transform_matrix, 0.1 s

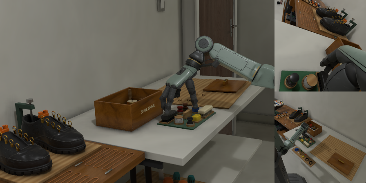R 488 -212 66, 0 0 -100, 99 16 0, 108, tips 19 -9 149, 28 123 150, 7 113 150, -13 48 80. Base. Camera 939 1102 481, -20 -95 -24, -97 22 -5
matrix: -0.164 0.986 0.002 0.488 0.986 0.164 0.001 -0.212 0.000 0.002 -1.000 0.066; gripper: 0.108; thumb: 0.019 -0.009 0.149; index: 0.028 0.123 0.150; middle: 0.007 0.113 0.150; ring: -0.013 0.048 0.080
base: 0.000 0.000 0.000

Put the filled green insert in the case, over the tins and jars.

gripper: 0.115; thumb: 0.019 -0.013 0.148; index: 0.030 0.125 0.150; middle: 0.009 0.126 0.149
